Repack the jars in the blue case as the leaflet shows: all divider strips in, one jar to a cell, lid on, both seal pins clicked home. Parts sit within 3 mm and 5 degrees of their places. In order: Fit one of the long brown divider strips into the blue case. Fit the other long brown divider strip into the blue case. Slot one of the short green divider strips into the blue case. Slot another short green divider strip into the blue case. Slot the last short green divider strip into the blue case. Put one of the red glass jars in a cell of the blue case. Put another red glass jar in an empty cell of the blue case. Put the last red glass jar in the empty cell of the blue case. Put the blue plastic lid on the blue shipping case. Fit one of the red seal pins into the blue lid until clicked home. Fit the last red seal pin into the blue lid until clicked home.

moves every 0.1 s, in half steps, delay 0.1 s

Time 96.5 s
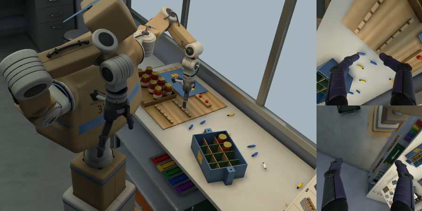C537 R484682444500600500552500585126t500426646i500574647e434616420 L553777631501600500521500598049t500533645i500468646e514673654

L428498593e419480513
L430496592e422482508
L430496590
L429496590
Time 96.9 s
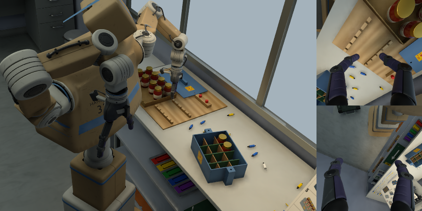C537 R484682444500600500552500585126t500426646i500574647e434616420 L538777651500600499522501598049t500533645i500468646e498669656

L431498588
L434498583
L447496565
L462496544
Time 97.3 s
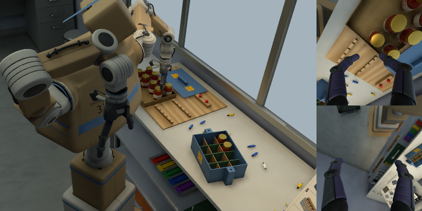C537 R484682444500600500552500585126t500426646i500574647e434616420 L524778669500600499522501598049t500533645i500468646e490666655

L483496520
hold
L498498500
hold
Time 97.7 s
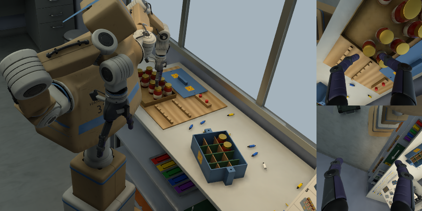C537 R484682444500600500552500585126t500426646i500574647e434616420 L521777673500600500522500598049t500533645i500468646e489666655

L499500498
L500518498
L501538496502502500500e507538504
L500544498e509538504
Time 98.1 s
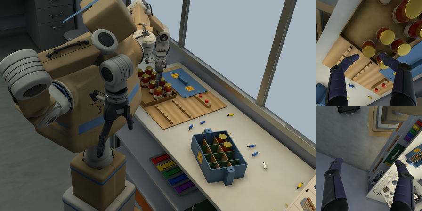C537 R484682444500600500552500585126t500426646i500574647e434616420 L521780673500600500522500598049t500533645i500468646e490667655

L499536498
L498518500
L498504500
hold
